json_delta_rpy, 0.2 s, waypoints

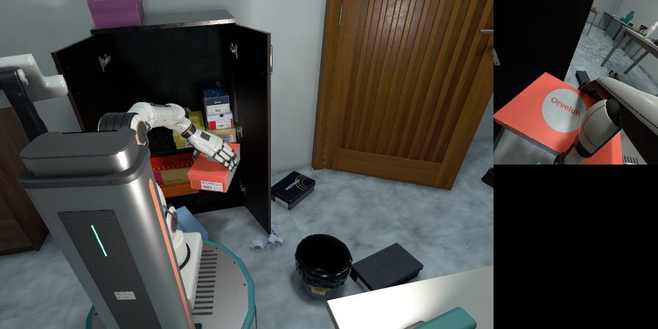R 463 -159 578, 21 0 -98, -19 -98 -4, 136, tips 21 -20 171, 30 158 169, 6 157 174, -18 157 169, -39 157 139. Base. Camera -664 -325 1315, 83 2 -56, -1 -100 -5

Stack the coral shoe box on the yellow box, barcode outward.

{"arm": {"position": {"x": 54.3, "y": 64.0, "z": 40.4}, "rotation": {"roll": 0.1, "pitch": -0.3, "yaw": 8.2}, "thumb": {"thumb_x": -4.5, "thumb_y": 22.1, "thumb_z": 4.0}, "index": {"index_x": 1.5, "index_y": -11.6, "index_z": 3.6}, "middle": {"middle_x": 0.9, "middle_y": -12.7, "middle_z": 1.9}, "ring": {"ring_x": 0.8, "ring_y": -10.0, "ring_z": 3.0}, "little": {"little_x": 0.0, "little_y": 0.0, "little_z": 0.3}}, "base": {"forward": -0.1, "left": 0.0, "turn_left": 0.0}}
